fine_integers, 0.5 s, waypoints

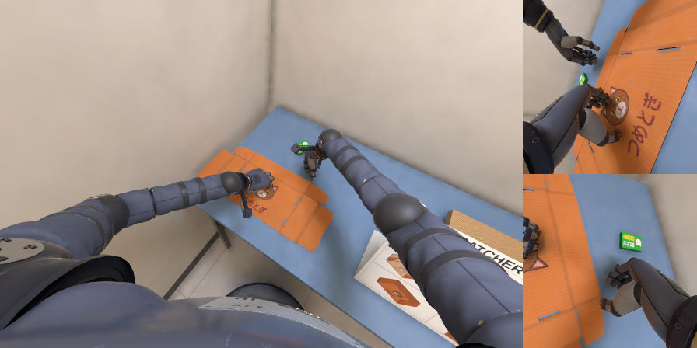R 614 -76 45, -35 -13 -93, 88 30 -37, 31, tips 15 24 124, 21 70 125, 4 70 125, -12 70 122, -27 73 109. L 520 112 18, 26 14 -96, -59 81 -4, 58, tips 13 -15 124, 21 -86 126, 4 -89 125, -12 -92 122, -28 -93 108. Base. Head 12 57. Camera 117 14 770, 53 11 -84, 21 -98 0
61442,-7622,4451,-16747,-23554,4569,3069,1508,2426,12445,2095,7013,12549,407,6977,12535,-1243,7036,12175,-2737,7257,10920,52007,11173,1805,-8888,27049,809,5776,1250,-1476,12389,2086,-8615,12560,402,-8888,12528,-1246,-9169,12161,-2808,-9308,10786,0,0,0,2094,10002

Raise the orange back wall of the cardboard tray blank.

61558,-7208,2355,-16749,-23550,4582,3077,1519,2396,12451,2097,6995,12560,405,6999,12537,-1245,6999,12170,-2709,7213,10923,51854,11433,499,-8926,27076,841,7331,1585,-6,12441,2088,-9075,12562,400,-9054,12527,-1248,-9154,12161,-2724,-9309,10814,-6,0,7,2086,9996
